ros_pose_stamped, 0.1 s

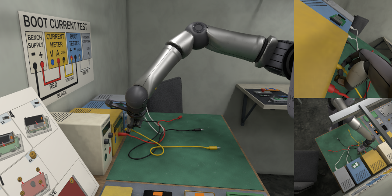R 558 -264 856, 26 -11 -96, -35 -94 2, 2, tips 14 28 90, 16 46 91, 6 38 53, -9 37 46. Base. Camera 557 522 1200, -8 -96 -26, -100 8 -1
pose: {position: {x: 0.5583, y: -0.2642, z: 0.8560}, orientation: {x: 0.974, y: -0.174, z: 0.138, w: 0.033}}
gripper: {position: 0.0015}
thumb: {thumb_x: 0.0144, thumb_y: 0.0279, thumb_z: 0.0899}
index: {index_x: 0.0156, index_y: 0.0461, index_z: 0.0913}
middle: {middle_x: 0.0055, middle_y: 0.0378, middle_z: 0.0528}
ring: {ring_x: -0.0085, ring_y: 0.0368, ring_z: 0.0464}
base: {forward: 0.0000, left: 0.0000, turn_left: 0.000}

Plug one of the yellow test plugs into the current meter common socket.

pose: {position: {x: 0.5617, y: -0.2642, z: 0.8571}, orientation: {x: 0.974, y: -0.175, z: 0.138, w: 0.033}}
gripper: {position: 0.0000}
thumb: {thumb_x: 0.0184, thumb_y: 0.0479, thumb_z: 0.0779}
index: {index_x: 0.0196, index_y: 0.0291, index_z: 0.0783}
middle: {middle_x: 0.0055, middle_y: 0.0378, middle_z: 0.0529}
ring: {ring_x: -0.0085, ring_y: 0.0369, ring_z: 0.0464}
base: {forward: 0.0001, left: -0.0001, turn_left: 0.000}
